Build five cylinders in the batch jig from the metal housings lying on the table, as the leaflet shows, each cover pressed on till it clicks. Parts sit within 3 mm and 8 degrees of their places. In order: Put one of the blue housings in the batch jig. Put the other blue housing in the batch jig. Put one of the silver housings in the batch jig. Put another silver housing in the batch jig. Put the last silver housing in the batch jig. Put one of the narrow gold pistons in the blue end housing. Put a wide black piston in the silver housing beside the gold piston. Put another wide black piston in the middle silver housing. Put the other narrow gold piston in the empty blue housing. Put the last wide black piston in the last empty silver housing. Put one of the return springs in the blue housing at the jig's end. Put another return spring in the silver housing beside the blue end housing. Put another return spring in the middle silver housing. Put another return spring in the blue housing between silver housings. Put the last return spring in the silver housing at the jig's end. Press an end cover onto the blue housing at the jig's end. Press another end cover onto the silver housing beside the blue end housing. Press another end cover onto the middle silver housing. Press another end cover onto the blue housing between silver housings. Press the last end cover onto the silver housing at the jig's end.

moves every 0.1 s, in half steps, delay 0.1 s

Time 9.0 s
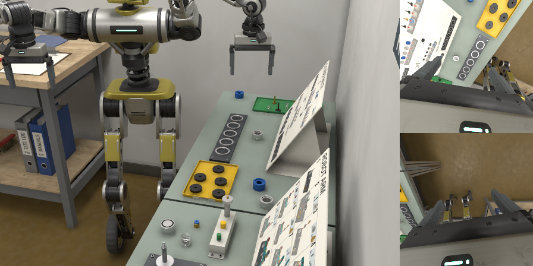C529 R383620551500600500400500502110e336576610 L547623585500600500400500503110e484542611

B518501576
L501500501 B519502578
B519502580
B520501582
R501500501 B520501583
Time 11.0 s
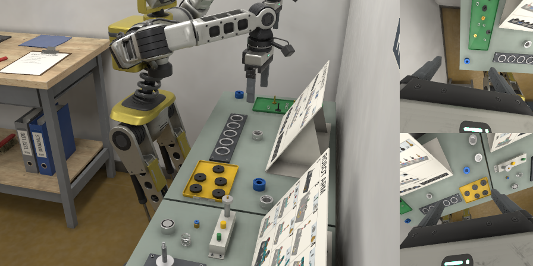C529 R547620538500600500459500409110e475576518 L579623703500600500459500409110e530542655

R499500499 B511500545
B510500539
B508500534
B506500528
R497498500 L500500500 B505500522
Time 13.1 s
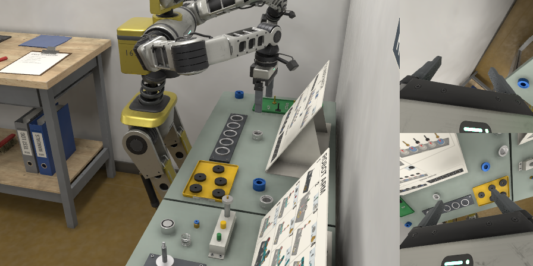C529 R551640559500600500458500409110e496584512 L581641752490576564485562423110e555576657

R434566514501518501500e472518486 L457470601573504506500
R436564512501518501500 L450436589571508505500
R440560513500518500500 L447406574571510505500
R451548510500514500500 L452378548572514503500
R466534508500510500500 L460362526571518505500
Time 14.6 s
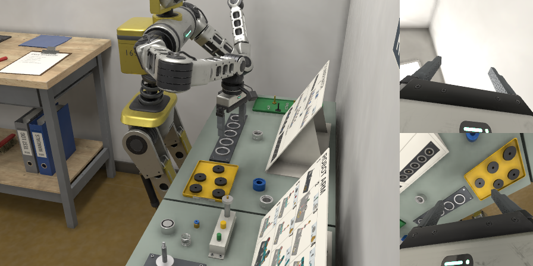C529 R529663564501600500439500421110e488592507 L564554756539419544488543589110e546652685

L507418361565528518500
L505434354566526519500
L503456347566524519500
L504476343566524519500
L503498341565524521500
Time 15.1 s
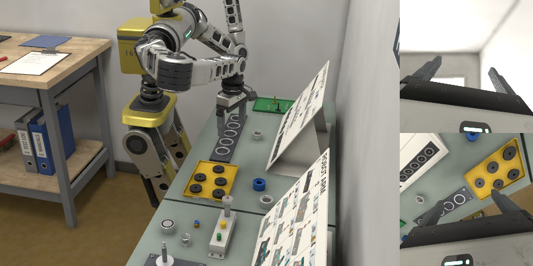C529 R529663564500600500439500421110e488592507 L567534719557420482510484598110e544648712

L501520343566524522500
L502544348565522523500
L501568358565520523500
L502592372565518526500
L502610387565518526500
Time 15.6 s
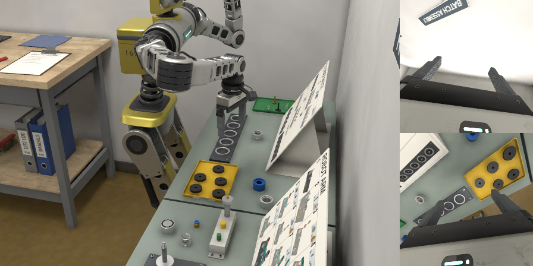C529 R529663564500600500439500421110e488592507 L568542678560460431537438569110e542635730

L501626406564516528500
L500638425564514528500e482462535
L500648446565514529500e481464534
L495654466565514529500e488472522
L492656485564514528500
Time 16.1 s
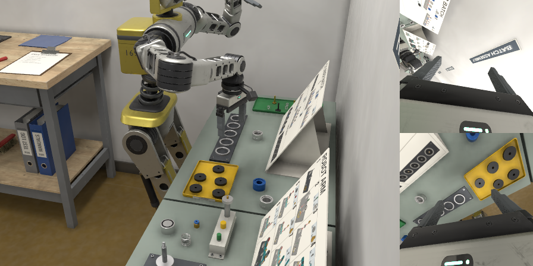C529 R529663564501600500439500421110e488592507 L568577654552523417563424518110e538625740

L489656501562516526500
L484654515562516526500
L477652528565516526500
L470648540564518528500
L464640549561518528500
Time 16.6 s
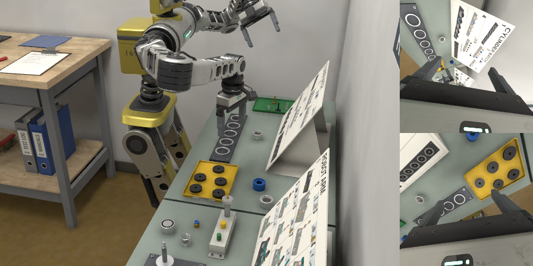C529 R529663564500600500439500421110e488592507 L565620655528577443578447467110e536623742

L462628554557518524500
L462612554552518520500e499502499
L470592546545514516500e504496498
L482568535533512511500e505494497
L491536519519506506500e505498497
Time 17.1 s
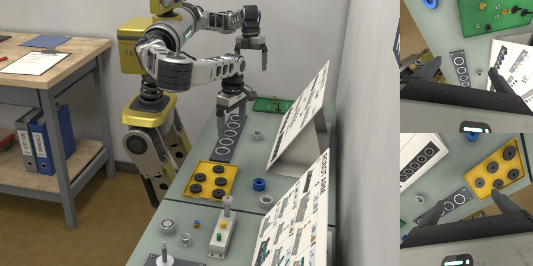C529 R529663564501600500439500421110e488592507 L555653669504599487577489437110e536624741

L498510509e501496501
L500500500
hold
R503502497500502500460 L499502501500502500460
R510512482500504500460 L497512516500508500460
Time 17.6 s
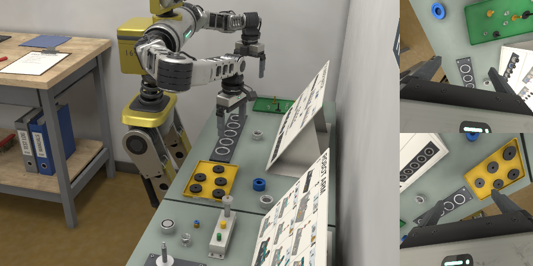C529 R529663564500600500439500421110e488592507 L554658671501600495575496434110e537623741

R521524465500504500460 L495524533501516499460
R534536444501506501479 L493536550501526499479
R546546428500510500500 L489548566503534500500
R549554421500512500500 L488552573503536500500
R551554419500512500500 L487552574503536500500
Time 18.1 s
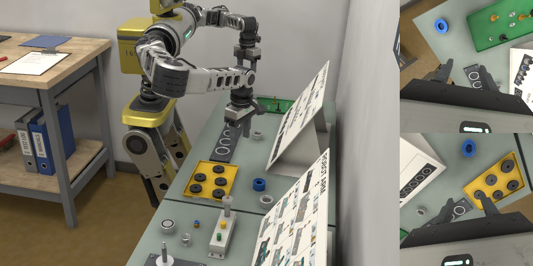C529 R536670552500600500434500424060e485596505 L553666682500600496562497421060e525617751

R549554421500510500500 L487554574503536500500
R546556428499510499500e522508506 L488552573503536500500
R530554454e526512507 L489548566504534498500
R515548481e517512505 L492546554503530500500
R504530496500500500500e513510504 L495548533501518501500
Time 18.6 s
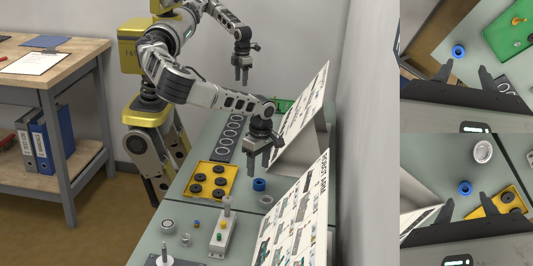C529 R548686533499600500428500431060e488600506 L550680702500600499532499405060e511601758

L498548514
L499530504
hold
R500500500 L500500500
hold
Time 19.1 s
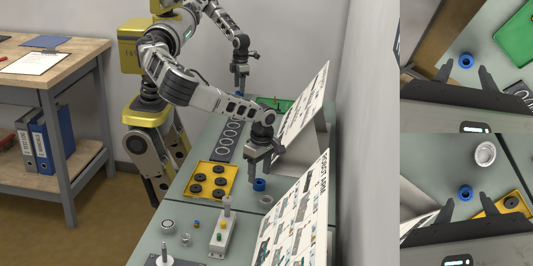C529 R548689532500600500428500431060e490601507 L549690706500600500524500403060e511602758

R500502500
R503512500
R503522500499498499500
R503524500
R501522499
R500518500
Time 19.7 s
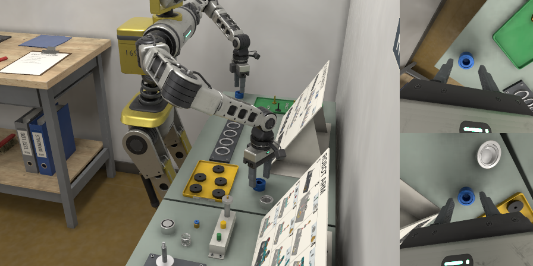C529 R549694532500600500428500430060e491603507 L549690706499600500524500403060e511602758

R500512500
R500506500
R500502500
hold
R500500500500502500460
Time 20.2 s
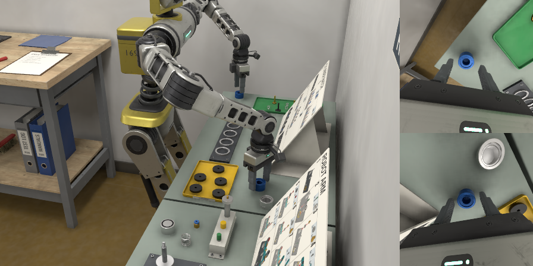C529 R549696532500600500428500430060e492604508 L549690706499600500524500403060e511602758

R500500500500502500460
R500500500500500500460
R500500500500500500490
R500496500500500500490
R500480500500500500490
R499458501
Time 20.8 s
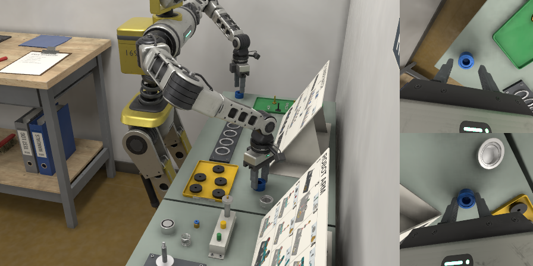C529 R549696532500600500428500431039e492604508 L549690706499600500524500403060e511602758

R492436515
R485426532
R471448557
R459478579
R455494589e519490506
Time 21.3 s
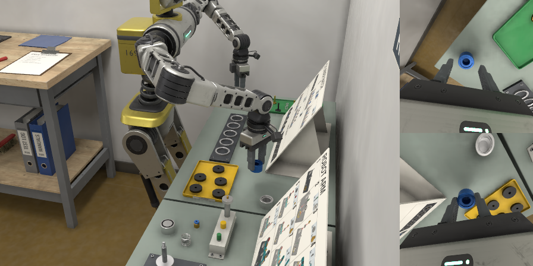C529 R545681540500600500428500431038e487599506 L549690706499600500524500403060e511602758

R454498590
R454500590
R453502592
R454500590
R454502588
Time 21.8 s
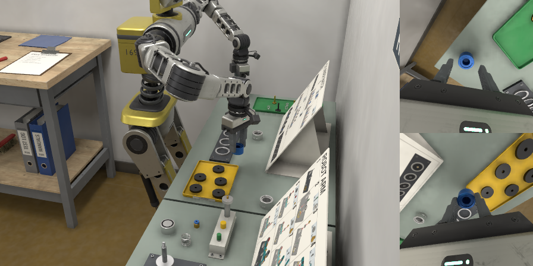C529 R533681564500600499428500431038e496599509 L549690706500600500524500403060e511602758

R458518580e567516539
R466534568e565524542 Le500502500
R480542541
R492542515
R499528501
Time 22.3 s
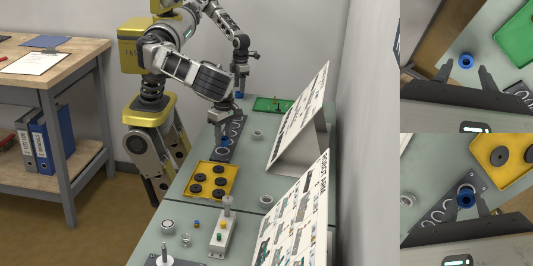C529 R523687584500600499428500431038e512604518 L549690706499600500524500403060e511602758

hold
hold
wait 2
R501500499
R501504499
R500508497
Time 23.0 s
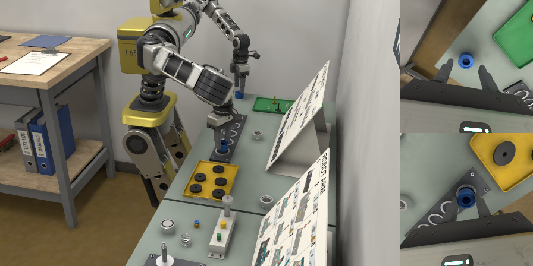C529 R523690584500600500428500431038e512607519 L549690706499600500524500403060e511602758

R499512499
R500512500
R499510501
R500510500
R500508500
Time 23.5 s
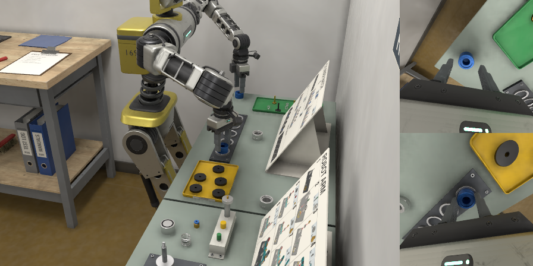C529 R523693584500600500428500431038e512608519 L549690706499600500524500403060e511602758

hold
hold
L500512500
L500522500500500497500
L500526500
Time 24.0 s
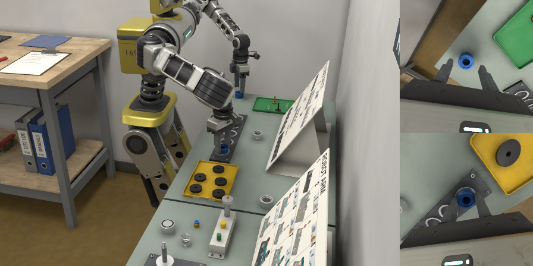C529 R523694584500600500428500431038e512609519 L549691706500600500524500403060e511602758

L500522500
L501516501
L501512501
L500506500
hold
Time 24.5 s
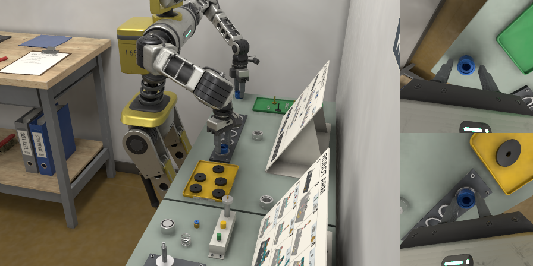C529 R523694584500600500428500431038e512609519 L549696706501600500525500403060e512605757

hold
R500500500500500500514 L500500500500500500460
L500500500500500500460
L500500500500500500460
L500500500500500500490
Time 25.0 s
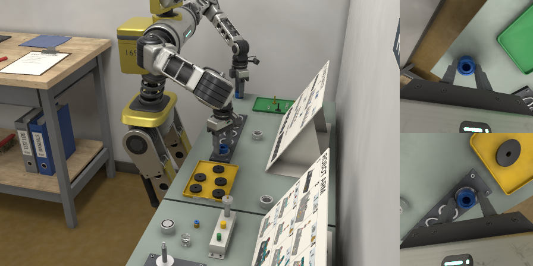C529 R523694584500600500428500431052e512609519 L549696706501600500524500403039e512605757

L500500500500500500490
L500500500500500500490
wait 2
R500498500 L500496500
R500480500 L500480500
R501462496500500500508 L501460499
R507452480500502500500 L503438484
R518454459499508499500 L507426466
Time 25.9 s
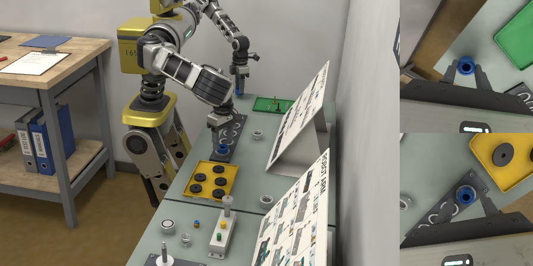C529 R523689583500600500428500431060e511607518 L549690706501600500525500403039e511603758

R522472442494518497500 L509448439
R526490432491528498500 L514478413
R534498420490532496500e455484476 L514494400
R536500409490532496500 L510498399
R537500404490532496500 L504500399e573592431
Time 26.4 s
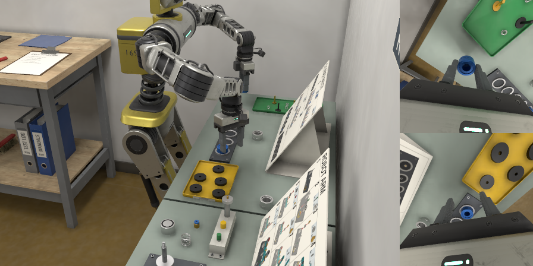C529 R531683564502600493414498448060e499600510 L552680685501600500524500403039e520617753

R537500404490532496500 L499500400e569576423
R537500404489532498500 L489500401e562568416
R536500406489534498500 L480502402e556558411
R536498406490532496500 L472500402e560534412
R536498406491532495500 L465500404e565508413
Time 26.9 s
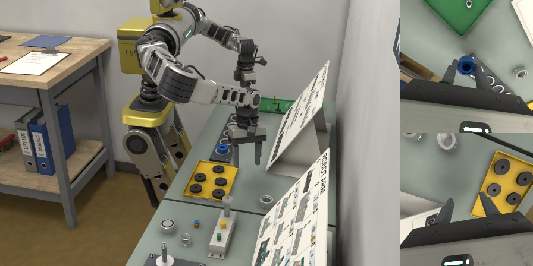C529 R540683538501599483403497478060e489599506 L549681658501600500525500403039e538638731

R536498406490532496500 L460500407e563492412
R535500407490532496500 L458502412e555486409
R532504419490528496500 L462516420e535502416
R526510435491524498500 L467534432
R516522461496514499500 L480544463
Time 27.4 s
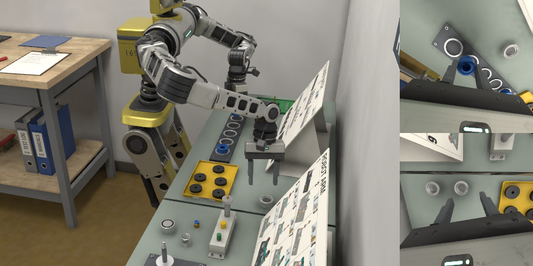C529 R549684514498597475400499506060e488599506 L538683634501600500524500403039e553639706

R506534484499504499500 L492542488
R500524497 L500526500
R500508500 L501508501
hold
hold
L500502500
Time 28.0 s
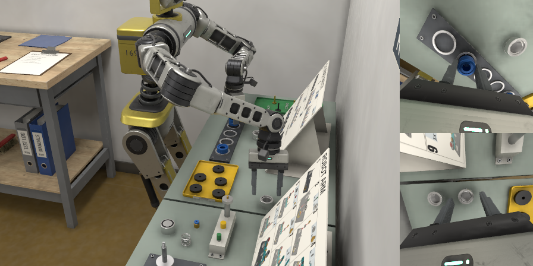C529 R551689510497597474401500510060e491602507 L537690631501600500524500403039e551643701

L500506500
L500510500
L500512500
L499512501
L499510501
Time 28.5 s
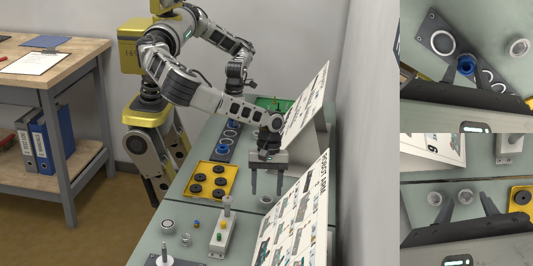C529 R551689510497597474401500510060e491602507 L537693631501600500525500403039e551644702

L500508500
hold
hold
R501512499
R504524496
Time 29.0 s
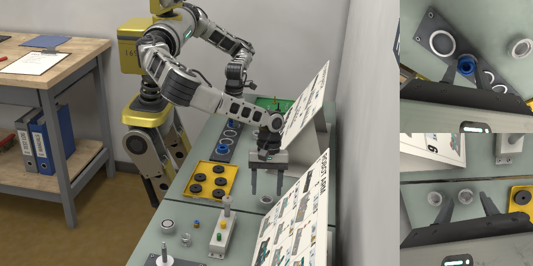C529 R551689510497597474401500510060e491602507 L536694631501600500524500403039e550645702

R503526494
R500524494
R500518497
R500512500
R500506500
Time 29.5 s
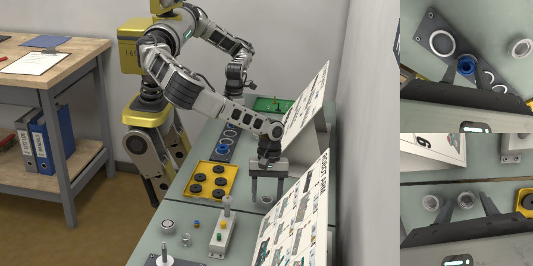C529 R551695509497597474401500510060e493604508 L536694631501600500524500403039e550645702

hold
hold
R500500500500500500460 L500502500500500500513
R500500500500500500460
R500500500500500500460
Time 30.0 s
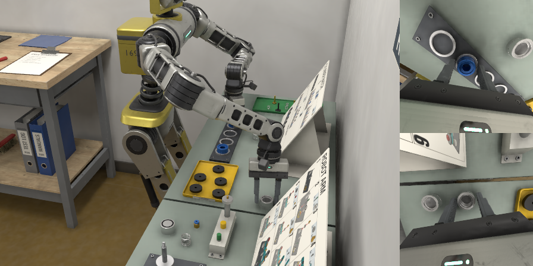C529 R551696509497597474401500510039e493604508 L536694631501600500525500403052e550645702

R500500500500500500490
R500500500500500500490
R500500500500500500490
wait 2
R500496500 L500496500
R500478500 L500478500
R500456503 L503458505
R498436517 L514448529500504500500
R493428534500498500500 L527452557500508500500
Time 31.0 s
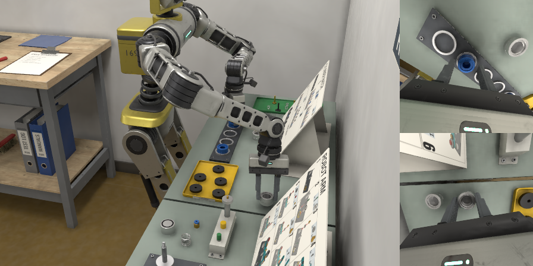C529 R551691509497597474401500510039e492603507 L537689632501600500524500403052e551643702

R491448549500490500500e493474499 L537466579500510500500
R489478557500480500500e501484501 L542482591501510501500
R487496577499474501500 L546490595501510501500
R483500594500474500500 L546490595500512500500
R481500602501474501500 L545490597500512500500
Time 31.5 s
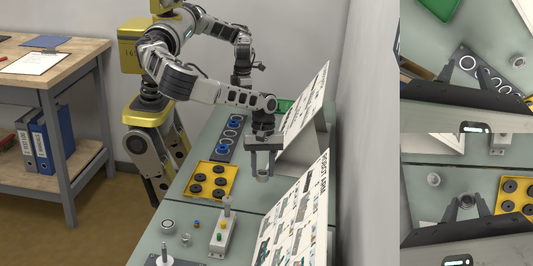C529 R549680524501596473400500497039e490598507 L547681653501600500516500401052e548632725

R481500599501474501500 L543490595501510501500
R481500599500474500500 L546490595501510501500
R481500602500474500500 L546490595500512500500
R481500602500474500500e563496535 L546490595500512500500
R481500602501474501500e566496540 L543492590500510500500
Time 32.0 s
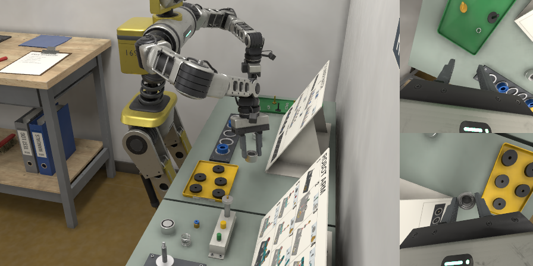C529 R544680551508596474404500472039e501598512 L560678679500600500505500400052e533618746

R483500600501472501500e566504546 L534492573500508500500
R483502600501472501500e570508557 L524494554503506500500
R481500602500474500500e572510567 L514498529501504499500
R481500602500474500500e569510576 L505500507500502500500
R480500600501474499500 L500500500
